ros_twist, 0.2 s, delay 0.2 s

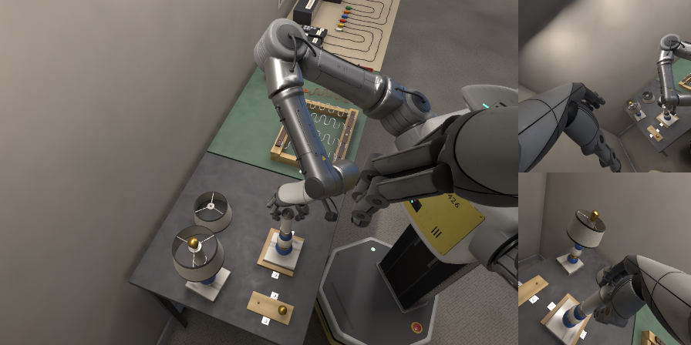R 452 -137 1041, 0 1 -100, 86 -51 0, 39, tips 14 23 134, 26 78 135, 7 79 135, -11 43 71. L 485 205 1665, 0 0 -100, -70 71 0, 104, tips 9 10 133, 25 -112 135, 6 -113 135, -11 -113 131. Base. Camera 666 278 1915, -17 -55 -82, -95 32 -1

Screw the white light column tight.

right_twist: {linear: {x: -0.001, y: -0.002, z: -0.002}, angular: {x: -0.01, y: 0.00, z: 1.94}}
right_gripper: {position: 0.039}
right_thumb: {thumb_x: 0.000, thumb_y: 0.000, thumb_z: 0.000}
right_index: {index_x: 0.000, index_y: 0.000, index_z: 0.000}
right_middle: {middle_x: 0.000, middle_y: 0.000, middle_z: 0.000}
right_ring: {ring_x: 0.000, ring_y: 0.000, ring_z: 0.000}
left_twist: {linear: {x: 0.000, y: -0.005, z: 0.001}, angular: {x: 0.00, y: 0.00, z: 0.00}}
left_gripper: {position: 0.104}
left_thumb: {thumb_x: 0.000, thumb_y: 0.000, thumb_z: 0.000}
left_index: {index_x: 0.000, index_y: 0.000, index_z: 0.000}
left_middle: {middle_x: 0.000, middle_y: 0.000, middle_z: 0.000}
left_ring: {ring_x: 0.000, ring_y: 0.000, ring_z: 0.000}
cmd_vel: {linear: {x: 0.000, y: 0.000}, angular: {z: 0.00}}
